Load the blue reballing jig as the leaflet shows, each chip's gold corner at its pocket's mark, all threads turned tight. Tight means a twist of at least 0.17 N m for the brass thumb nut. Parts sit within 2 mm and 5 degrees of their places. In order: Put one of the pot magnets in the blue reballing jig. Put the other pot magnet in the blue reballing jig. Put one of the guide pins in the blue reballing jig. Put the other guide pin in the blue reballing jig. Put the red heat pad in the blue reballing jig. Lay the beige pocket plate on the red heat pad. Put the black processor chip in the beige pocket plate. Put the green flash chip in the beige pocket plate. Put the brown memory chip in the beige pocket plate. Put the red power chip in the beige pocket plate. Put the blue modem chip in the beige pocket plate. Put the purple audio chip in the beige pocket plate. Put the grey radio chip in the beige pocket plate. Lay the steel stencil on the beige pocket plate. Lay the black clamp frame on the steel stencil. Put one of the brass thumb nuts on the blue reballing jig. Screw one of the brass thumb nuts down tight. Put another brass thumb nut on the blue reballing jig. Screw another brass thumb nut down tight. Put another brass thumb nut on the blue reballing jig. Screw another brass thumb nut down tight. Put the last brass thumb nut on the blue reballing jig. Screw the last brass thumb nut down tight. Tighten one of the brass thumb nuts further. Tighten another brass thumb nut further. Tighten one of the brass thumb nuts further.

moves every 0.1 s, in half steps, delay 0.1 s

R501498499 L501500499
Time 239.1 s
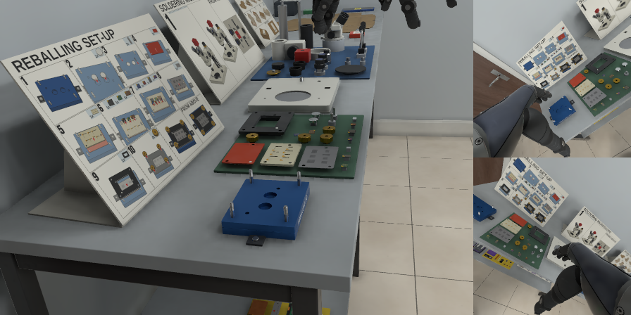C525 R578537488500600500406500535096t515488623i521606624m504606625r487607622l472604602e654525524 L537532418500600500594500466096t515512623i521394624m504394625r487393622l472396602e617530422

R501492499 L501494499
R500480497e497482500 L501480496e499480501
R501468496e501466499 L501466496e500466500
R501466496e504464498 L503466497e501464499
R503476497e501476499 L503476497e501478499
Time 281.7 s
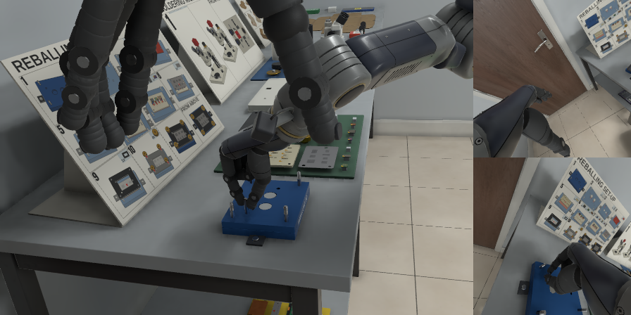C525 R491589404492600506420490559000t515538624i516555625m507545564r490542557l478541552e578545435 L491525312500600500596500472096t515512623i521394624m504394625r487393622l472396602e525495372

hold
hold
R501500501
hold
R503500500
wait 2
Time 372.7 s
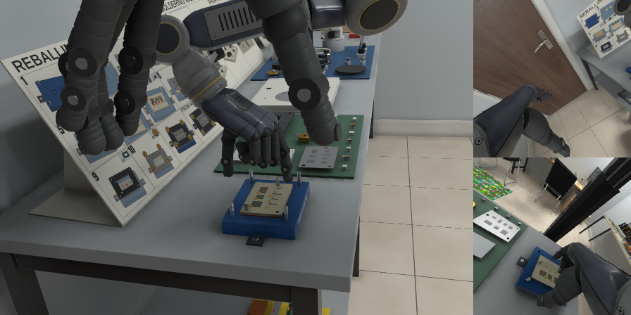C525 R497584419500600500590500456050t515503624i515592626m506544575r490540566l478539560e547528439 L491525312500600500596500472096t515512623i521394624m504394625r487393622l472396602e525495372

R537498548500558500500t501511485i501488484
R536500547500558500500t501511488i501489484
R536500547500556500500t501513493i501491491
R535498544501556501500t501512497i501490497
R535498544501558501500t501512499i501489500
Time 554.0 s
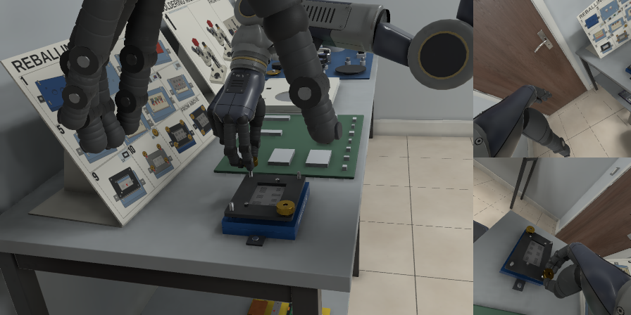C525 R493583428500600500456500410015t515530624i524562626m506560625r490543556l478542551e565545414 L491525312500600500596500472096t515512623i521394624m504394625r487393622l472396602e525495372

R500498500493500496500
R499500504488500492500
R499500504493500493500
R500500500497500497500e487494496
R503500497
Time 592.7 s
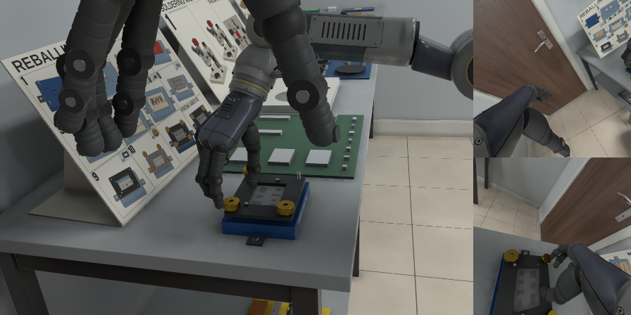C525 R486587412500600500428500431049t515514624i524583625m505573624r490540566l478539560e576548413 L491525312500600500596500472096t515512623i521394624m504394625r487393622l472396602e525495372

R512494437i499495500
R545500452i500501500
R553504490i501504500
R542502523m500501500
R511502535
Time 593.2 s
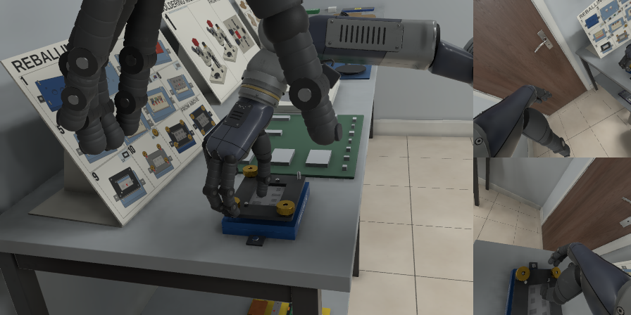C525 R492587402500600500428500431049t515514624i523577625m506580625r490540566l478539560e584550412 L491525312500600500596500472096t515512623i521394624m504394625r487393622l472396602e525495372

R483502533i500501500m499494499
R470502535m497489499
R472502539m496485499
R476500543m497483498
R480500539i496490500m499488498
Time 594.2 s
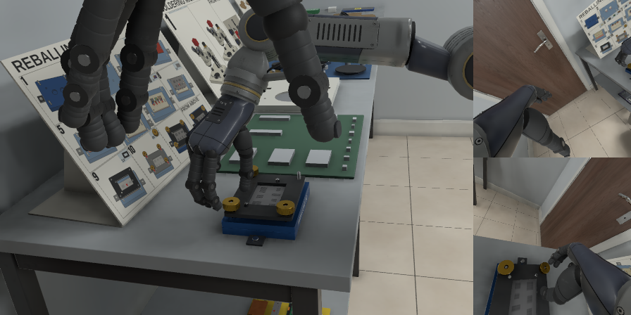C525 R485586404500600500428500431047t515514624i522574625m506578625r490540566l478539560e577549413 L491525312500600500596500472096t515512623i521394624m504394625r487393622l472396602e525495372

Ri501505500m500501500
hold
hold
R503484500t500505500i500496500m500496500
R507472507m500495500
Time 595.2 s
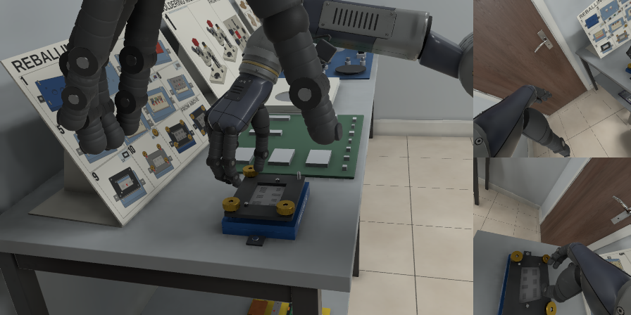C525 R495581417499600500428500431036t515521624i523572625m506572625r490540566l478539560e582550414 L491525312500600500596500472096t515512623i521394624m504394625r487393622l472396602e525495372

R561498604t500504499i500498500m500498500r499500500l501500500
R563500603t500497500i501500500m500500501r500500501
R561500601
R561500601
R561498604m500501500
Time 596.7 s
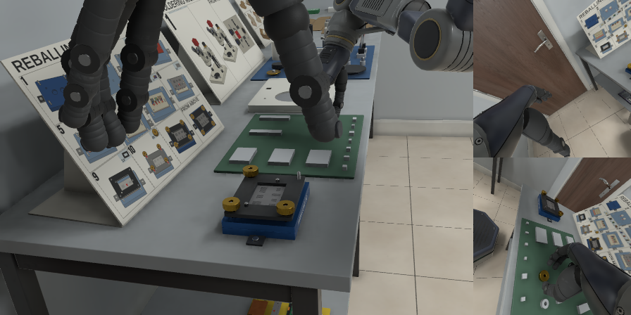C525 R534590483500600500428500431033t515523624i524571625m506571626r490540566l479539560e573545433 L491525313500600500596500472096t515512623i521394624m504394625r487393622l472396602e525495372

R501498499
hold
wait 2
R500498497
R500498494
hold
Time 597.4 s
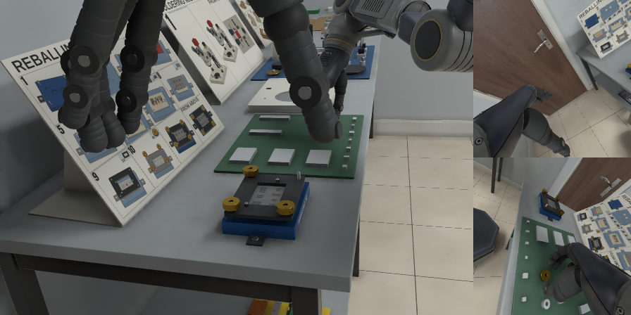C525 R534590483500600500428500431033t515523624i524571625m506571626r490540566l479539560e573545433 L491525312500600500596500472096t515512623i521394624m504394625r487393622l472396602e525495372

hold
hold
R500508500
R500518500
R501518499
R503514497
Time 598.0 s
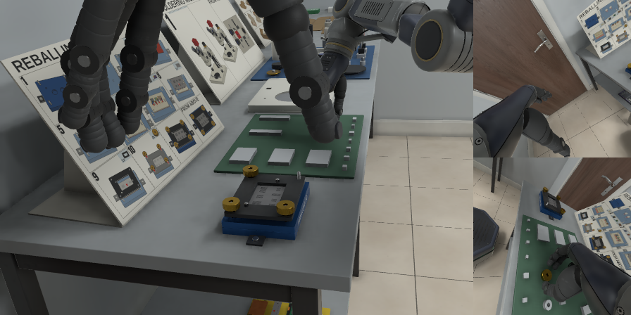C525 R534593483500600500428500431033t515523624i524571625m506571626r490540566l479539560e574545433 L491525312500600500596500472096t515512623i521394624m504394625r487393622l472396602e525495372

R503508500
hold
R501498499
hold
Rt500503501i499497501m500495500
Rt500504501i499496501
Rt500504500i500495500m500494500
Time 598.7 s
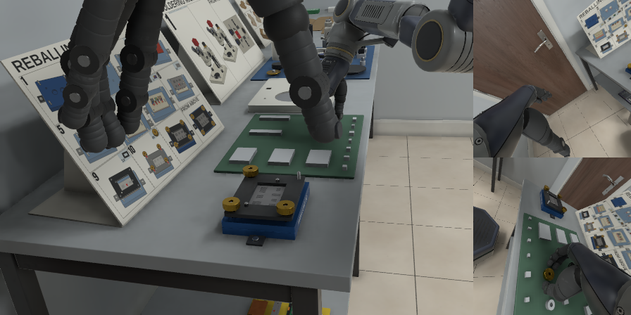C525 R534594483500600500428500431028t515525625i524569626m506567626r490540566l479539560e574545433 L491525312500600500596500472096t515512623i521394624m504394625r487393622l472396602e525495372

Rt500506500i500493500m500494500
Rt500506500i500493500m500494500
Ri500494500m500494500
Rt500499499i500498499m500494499
Rt501507498i499495498m500497498r500500499l500500499
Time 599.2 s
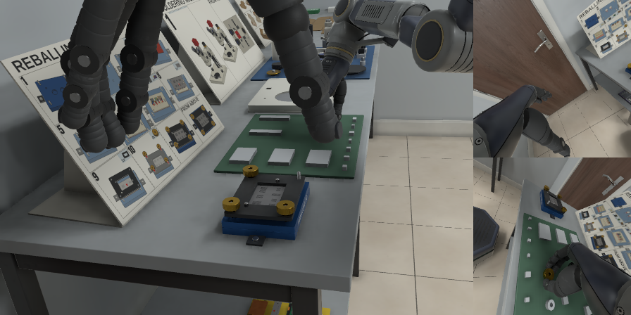C525 R534594483500600500428500431018t515528625i524562626m506560626r490540566l479539560e574545433 L491525312500600500596500472096t515512623i521394624m504394625r487393622l472396602e525495372

Rt501515495i499492497m500496497r500500497l500500498
Rt501517496i499493498l500500497
Rt501515496r500500497
Rm500495498r500500497l501501497
Rt502513497r500500497
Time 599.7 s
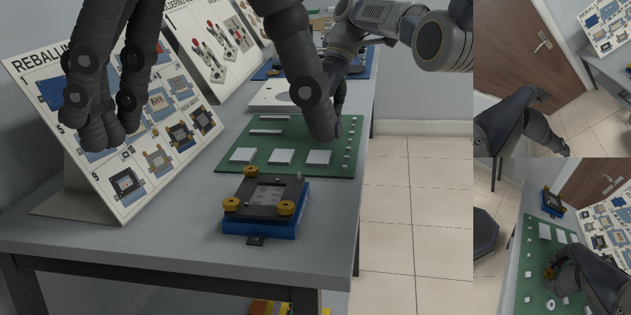C525 R534594483500600500428500431016t514530624i524562626m506561625r490540562l479539556e574545433 L491525312500600500596500472096t515512623i521394624m504394625r487393622l472396602e525495372

Rr500500497l501501498
Rt503513497r500500497l500500498
R501496499
R501482499r500501497l500500498
R500464497
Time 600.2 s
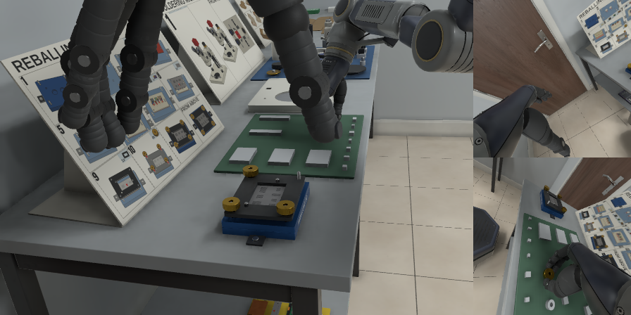C525 R534593483500600500428500431016t515530625i524562626m506561625r490540558l479540553e574545433 L491525313500600500596500472096t515512623i521394624m504394625r487393622l472396602e525495372

R497444489
R492432476500496500500t502513496r499501499l500501499
R481448441500490500500
R470472406500486500500t502515495i498491497r499501499l500501499
R464490387499482499500t502517495i498490497m499494498r500501499l500501499
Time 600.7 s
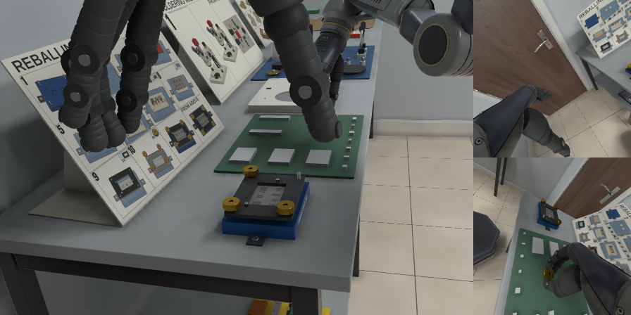C525 R530580471500600501432501426016t515530624i524562626m506560625r490542557l478541552e575547427 L491525313500600500596500472096t515512623i521394624m504394625r487393622l472396602e525495372

R461496384499480499500t502518494m499493497
R461498384499482501500i498489496r500501499
R461500384499482501500m500493497
R461500387499482501500
R462500391499482501500
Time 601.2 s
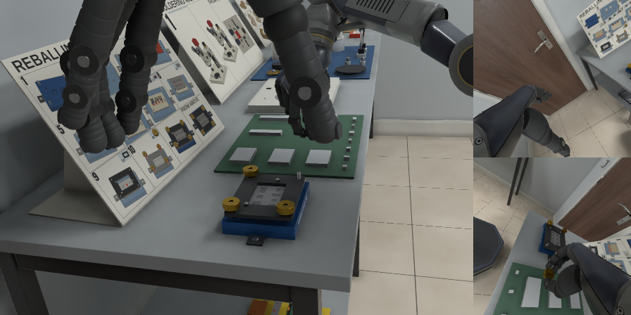C525 R518580440500600501447501415016t515531624i524562626m506560625r490543556l478542551e583550416 L491525312500600500596500472096t515512623i521394624m504394625r487393622l472396602e525495372

R467500403499484501500
R475504422499488501500
R484512450500492500500
R494518475
R498512490
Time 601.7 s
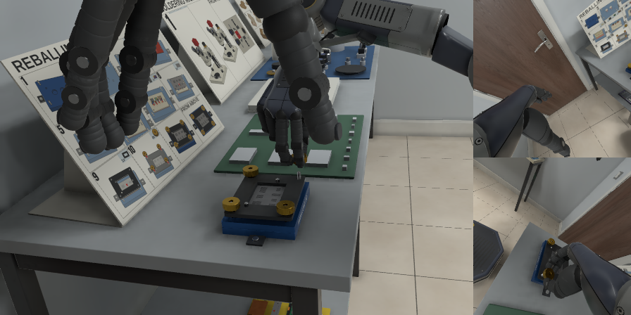C525 R512582422500600501455501411016t515531624i524562626m506560625r490543556l478542551e585550414 L491525312500600500596500472096t515512623i521394624m504394625r487393622l472396602e525495372

hold
hold
hold
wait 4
R503500503494498500500
R502502504493498499500
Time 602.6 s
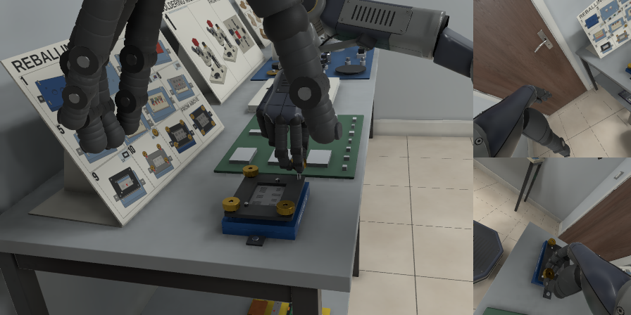C525 R512583422500600499456499410016t515531624i524562626m506560625r490543556l478542551e585550414 L491525312500600500596500472096t515512623i521394624m504394625r487393622l472396602e525495372

R500502503496500499500
R503504500
R501504499
R501506499
R501506499
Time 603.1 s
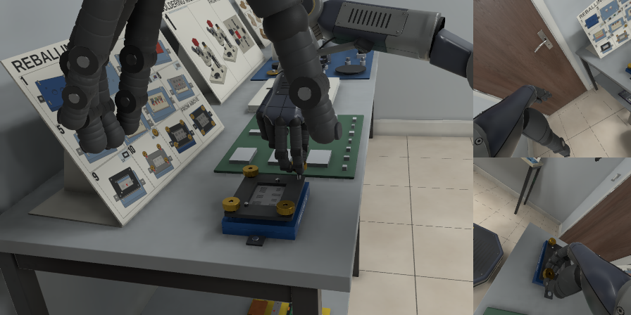C525 R512584423501600497456497410016t515531624i524562626m506560625r490543556l478542551e585550414 L491525312500600500596500472096t515512623i521394624m504394625r487393622l472396602e525495372

R503508500
R503508500
R501508499
hold
hold
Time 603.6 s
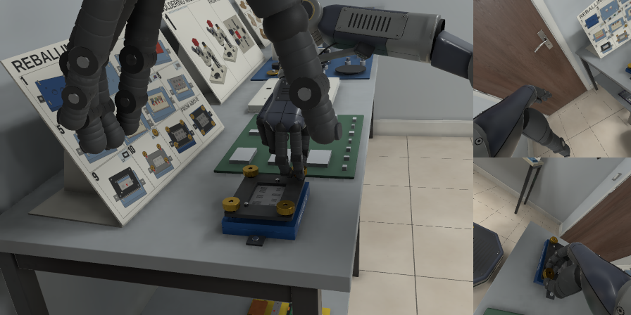C525 R512586422501600497456497410016t515531624i524563626m506560625r490543556l478542551e585550414 L491525312500600500596500472096t515512623i521394624m504394625r487393622l472396602e525495372

R501500501500516500500
R501500501500536500500
R503500500500560500500
R503500500501582501500
R504500501501594501500
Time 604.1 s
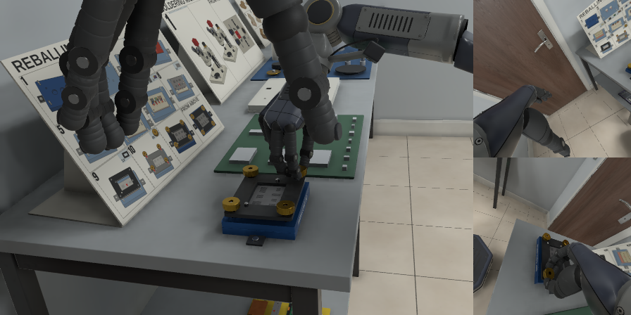C525 R512586423500600497423498437015t515531624i524562626m506560625r490543556l478542551e597550410 L491525312500600500596500472096t515512623i521394624m504394625r487393622l472396602e525495372

R503500500501594501500
R503502500501592501500
R503500500500592503500e558484485
R504500498500586503500e536488476
R503500497500582500500
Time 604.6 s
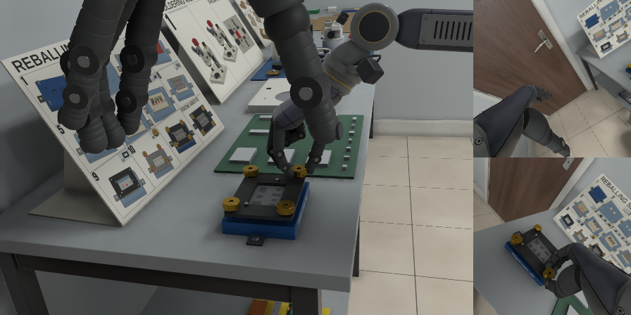C525 R512586423497600498400497510015t515531624i524563626m506560625r490543556l478542551e614548407 L491525312500600500596500472096t515512623i521394624m504394625r487393622l472396602e525495372

R503500497500580500500
R501502499500584500500
R500500500501574501500
R500498500501540501500
Rt505517495
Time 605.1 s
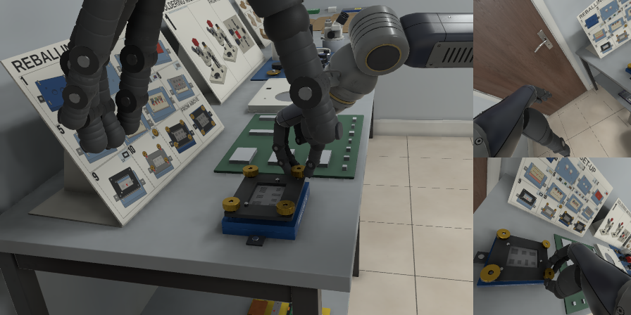C525 R513586422496600501431497572015t514531624i524562625m506560625r490543556l478542551e612548408 L491525312500600500596500472096t515512623i521394624m504394625r487393622l472396602e525495372

hold
hold
Rt502511497i499493498m500496498
Rt500502500i500499500m500499500
Rt499499500i500501500m500502500
Rt500498500i500503500m500503500
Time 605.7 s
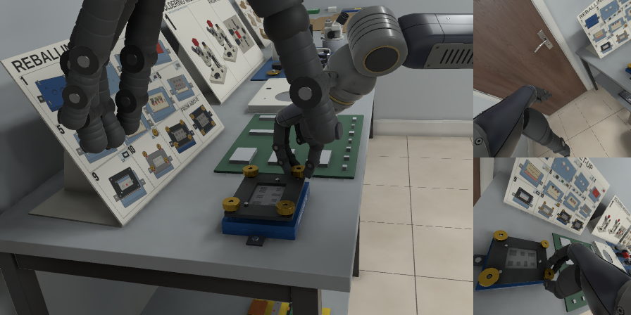C525 R512586422496600501431497572018t514529625i524563626m506561625r490543556l478542551e611549408 L491525312500600500596500472096t515512623i521394624m504394625r487393622l472396602e525495372

Rt500497500i500504500m500504500
Rt500495500i500507500m500508500r500499502l500499501
Rt501486500i500514500m500515500
Rt501488500i499513500m500514500r500500505l501498505
Rm500510500r500499504l501499503
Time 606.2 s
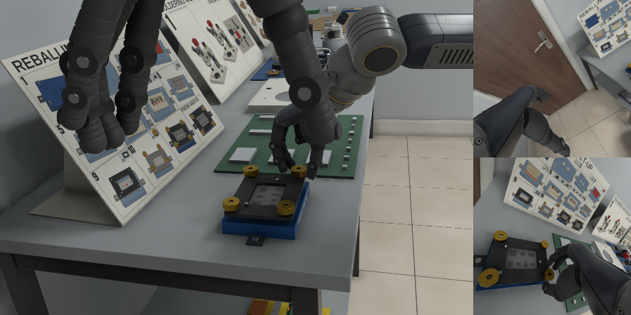C525 R512586422496600501431497572044t515517625i524576626m506575625r490542558l478541553e611549408 L491525312500600500596500472096t515512623i521394624m504394625r487393622l472396602e525495372

Rr500499507l501499506
Rl500499504
Rr500499504l500499504
R501500499500488500500r500500502
R501502499500456497500
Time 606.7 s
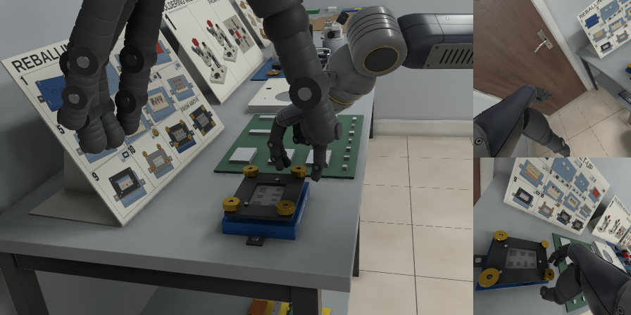C525 R512587422496600500428497570051t515514624i523580626m506579625r490540565l478539559e612548408 L491525312500600500596500472096t515512623i521394624m504394625r487393622l472396602e525495372

R503500500500428497500
R503498500501420499500
R501498501500420500500
R500498500500418500500
R499498499501414499500
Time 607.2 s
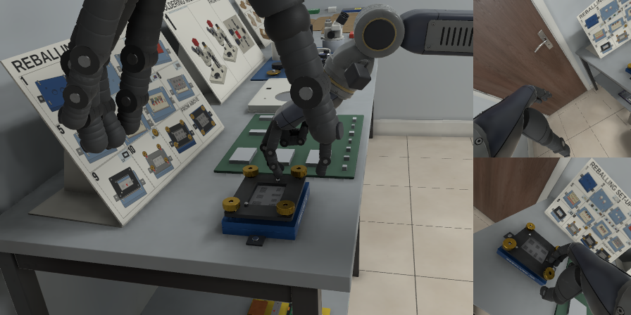C525 R512587422499600499400499505051t515514624i523580626m506579625r490541566l478539559e613548406 L491525312500600500596500472096t515512623i521394624m504394625r487393622l472396602e525495372

R499498499501410499500
R500498497501404499500
R503498497500402500500
R520498494500434500500
R539500490500474500500
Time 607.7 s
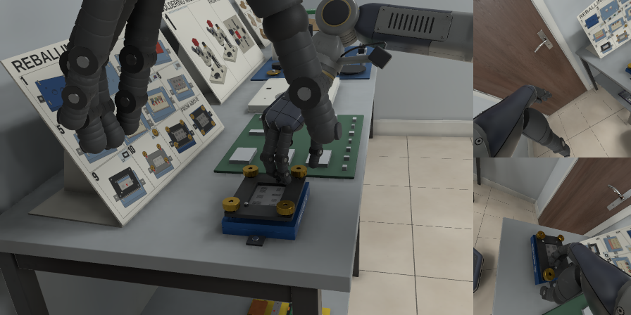C525 R513586422500600500426500433051t515514624i523580626m506579625r490541566l478539559e598550410 L491525312500600500596500472096t515512623i521394624m504394625r487393622l472396602e525495372

R548502504
R542502526
R514502532
R487504532m500493500
R473502535m498488499
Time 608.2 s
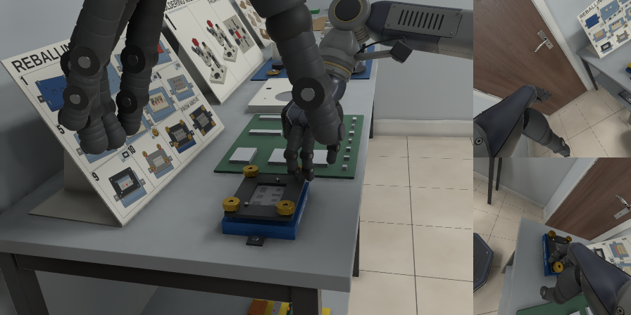C525 R520587425499600499429499430056t515514624i523580626m508589626r490541566l478539559e602550408 L492525312500600500596500472096t515512623i521394624m504394625r487393622l472396602e525495372

R473502538m497485499
R477502542i498496500m498483498
R483500536i497489500m500489498
R482498499i497484500m500501500
R481494452i499487499m501505501
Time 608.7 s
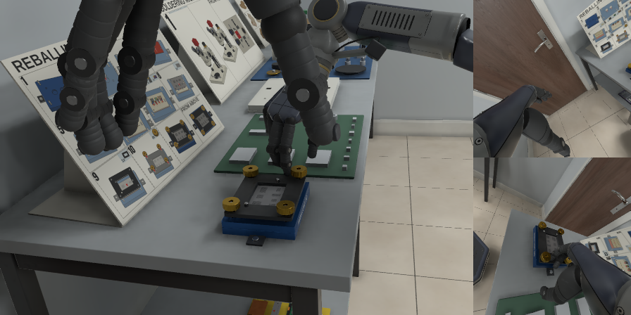C525 R513587431500600500428500431047t515514624i523579626m506573624r490541566l478539559e592551413 L491525313500600500596500472096t515512623i521394624m504394625r487393622l472396602e525495372

R509496437i500497499m501506501
R544500448i501502500
R553502484i501504501
R545502520i500503501
R512502534i500502500
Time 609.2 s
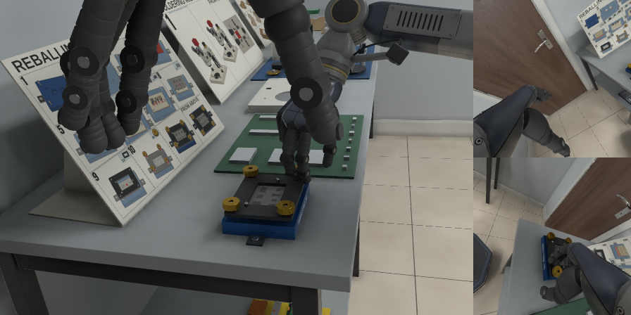C525 R521587423500600500428500431052t515514624i524578626m507584626r490541566l478539559e603550408 L492525312500600500596500472096t515512623i521394624m504394625r487393622l472396602e525495372

R484502532
R473502535m497491499
R472502539m496487499
R476500543m496484498
R480500539i496490500m498487498
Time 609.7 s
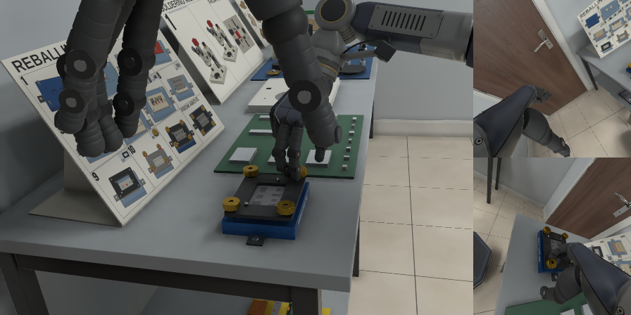C525 R515587429500600499429499430057t515514624i527590625m506581625r490541566l478539559e596551411 L491525312500600500596500472096t515512623i521394624m504394625r487393622l472396602e525495372

R480498501i497485500m500499500
R482494455i499487500m501504501
R509494437i500498500
R544498448i501502500
R553502484
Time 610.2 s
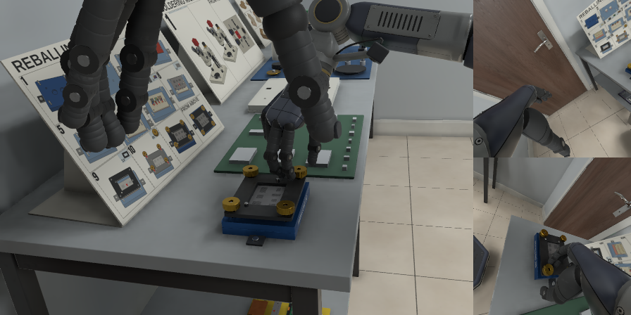C525 R516586422500600500428500431049t515514624i523577625m506579625r490541566l478539559e599550410 L491525312500600500596500472096t515512623i521394624m504394625r487393622l472396602e525495372

R543504521m500501500
R514504535i500501500
R486502533
R473500535m498490499
R473500538m497485499
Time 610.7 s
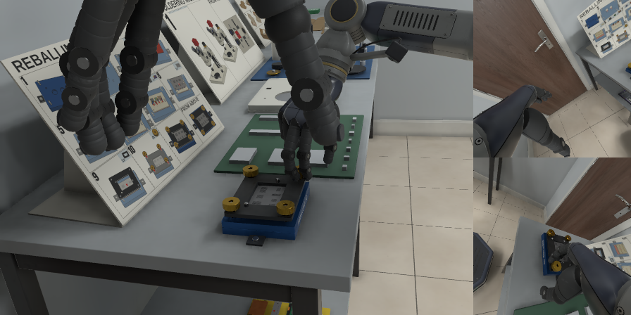C525 R518587426500600499429499430057t515514624i525582625m508590626r490541566l478539559e598550410 L491525312500600500596500472096t515512623i521394624m504394625r487393622l472396602e525495372

R474500542m498483498
R480500539i496490500m499487498
R480498501i496485500m500499500
R482494455i498487500m500504501
R509494440i500496500m501506501
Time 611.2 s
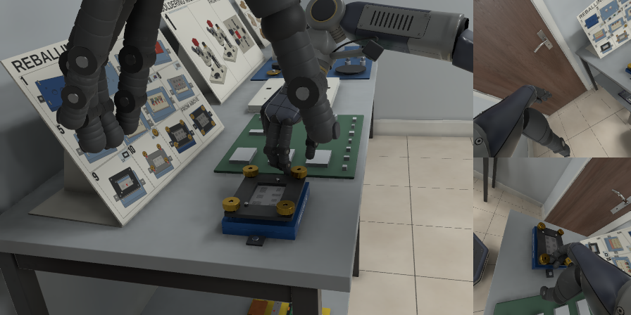C525 R512587430500600500428500431047t515514624i523578625m506574625r490541566l478539559e592551412 L491525313500600500596500472096t515512623i521394624m504394625r487393622l472396602e525495372

R542498449i501501500
R553504484i501504500
R545504520
R514502532
R484502532
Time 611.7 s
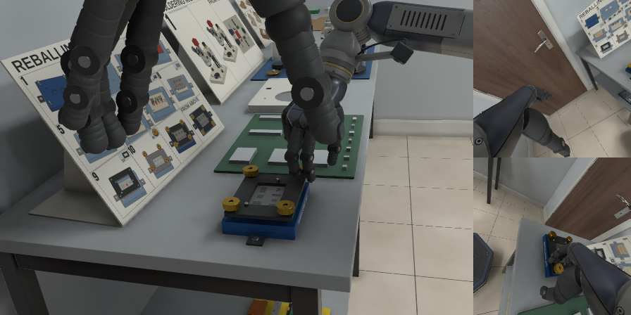C525 R521587424500600500428500431054t515514624i524579625m508587626r490541566l478539559e603550408 L492525312500600500596500472096t515512623i521394624m504394625r487393622l472396602e525495372

R471502536m497490499
R472500539m497486499
R476500543m497484498
R480500539i497490500m499488498
R480496501i497485500m500499500
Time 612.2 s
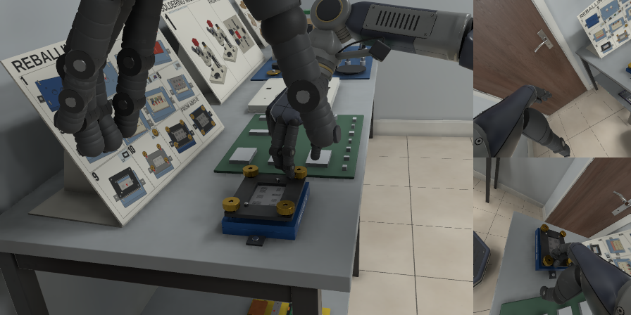C525 R514587432500600500428500431052t515514624i524587625m506575624r490541566l478539559e593551412 L491525312500600500596500472096t515512623i521394624m504394625r487393622l472396602e525495372

R480492457i498487500m501504501
R486494454i500498500m501506501
Ri500502500
Ri501504500
hold
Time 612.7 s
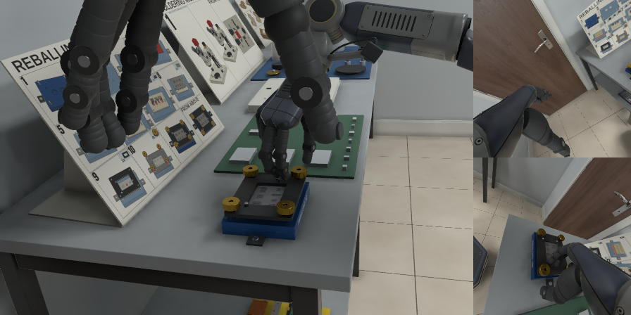C525 R511586425500600500428500431050t515514624i523578625m506579625r490541566l478539559e593551412 L491525312500600500596500472096t515512623i521394624m504394625r487393622l472396602e525495372

hold
hold
R528500479
R554502466
R558502488
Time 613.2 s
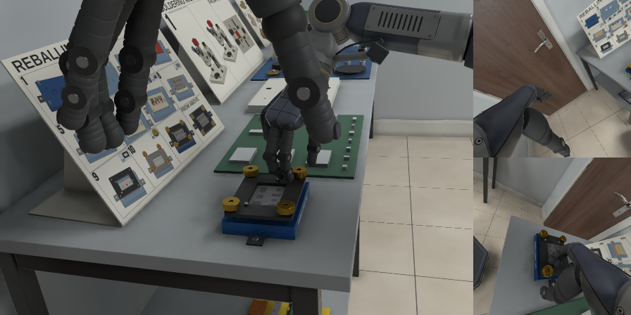C525 R516587422500600500428500431050t515514624i524579625m506580625r490541566l478539559e600550410 L491525312500600500596500472096t515512623i521394624m504394625r487393622l472396602e525495372

R542502520
R510502534
R483502533m499494499
R473502535m497490499
R473502538m497485499
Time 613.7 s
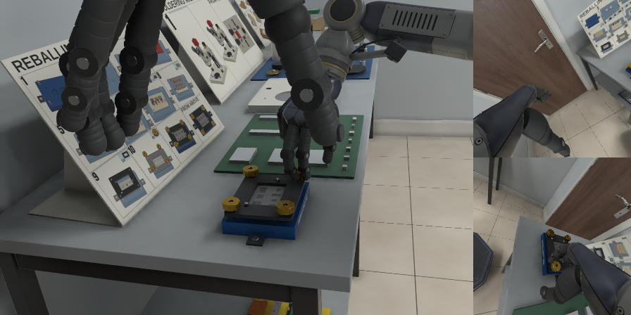C525 R518587426500600499429499430057t515514624i526583625m508590626r490541566l478539559e598550410 L491525312500600500596500472096t515512623i521394624m504394625r487393622l472396602e525495372

R477500542m498484498
R480500536i496489500m499489498
R480498495i497485500m500501500
R484494452i498488500m500505501
R515496437i500498500
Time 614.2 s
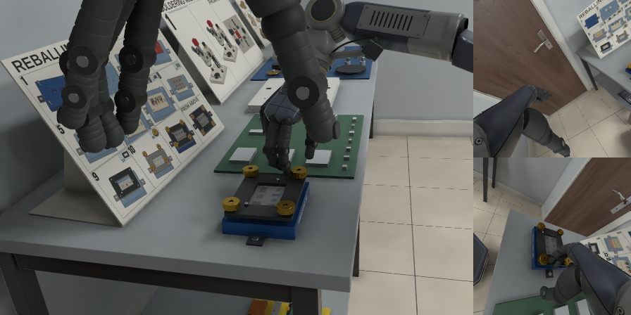C525 R512587428500600500428500431048t515514624i523577625m506577625r490541566l478539559e593551412 L491525313500600500596500472096t515512623i521394624m504394625r487393622l472396602e525495372

R545500449i501502500
R552502488i501504500
R540502524
R510502534
R483502533
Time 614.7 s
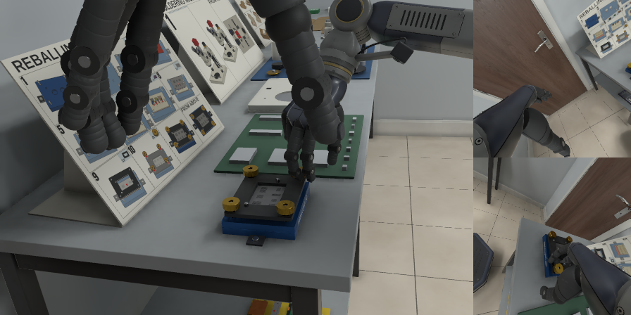C525 R521587424500600499428499430055t515514624i523579625m508588626r490541566l478539559e602550409 L492525312500600500596500472096t515512623i521394624m504394625r487393622l472396602e525495372

R473502535m498489499
R476502538m497485499
R477500542i498496500m499484498
R480500536i497489500m500489498
R479498496i497484500m501500500
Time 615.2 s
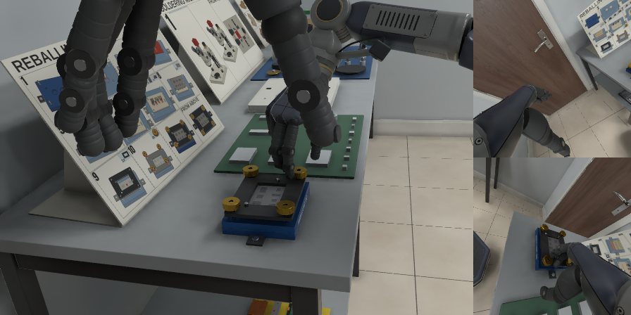C525 R513587432500600500428500431051t515514624i524586625m506574624r490541566l478539559e593551412 L491525312500600500596500472096t515512623i521394624m504394625r487393622l472396602e525495372

R484494452i499487500m500505501
R514496439i500497500
R545500452i500502500
R553502487i501504500
R540502521
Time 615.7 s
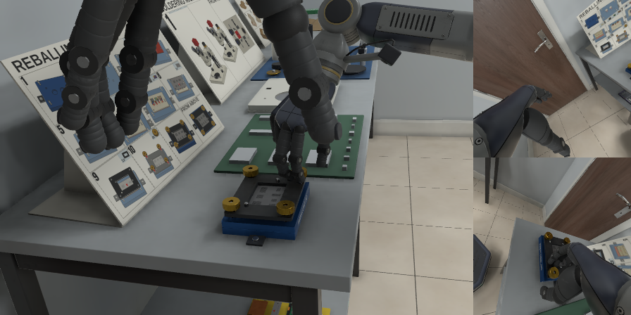C525 R519587422500600500428500431050t515514624i523577625m506580625r490541566l478539559e602550409 L492525312500600500596500472096t515512623i521394624m504394625r487393622l472396602e525495372

R510502534i500502500
R483502533i500501500
R471502536m498490499
R474502539m497485499
R477500542m498484498
